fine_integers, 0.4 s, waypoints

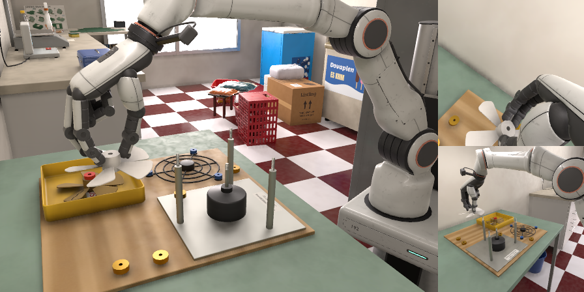R 755 -273 1009, 1 0 -100, 94 -34 1, 24, tips 21 43 176, 33 89 178, 9 88 178, -14 60 80, -31 59 73. Base. Camera 1065 313 1272, -65 -66 -37, -71 70 0
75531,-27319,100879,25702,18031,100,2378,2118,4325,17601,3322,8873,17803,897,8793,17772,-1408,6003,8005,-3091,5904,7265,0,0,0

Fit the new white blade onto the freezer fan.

68691,-24330,103616,25726,18079,29,841,2216,6272,17050,3150,7764,17482,834,7836,17420,-1507,6180,7931,-3025,5882,7308,13,-16,-1
